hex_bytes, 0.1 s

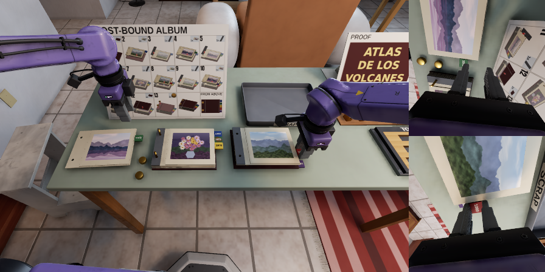R 298 510 324, 11 99 0, 0 0 100, 23. L -236 443 419, 0 100 0, -1 0 100, 33. Base. Head 4 53. Camera 545, 0 80 60, 100 0 0

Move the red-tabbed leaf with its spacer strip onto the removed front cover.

80280080B800800800DC2800800800800800800A57800800800800800
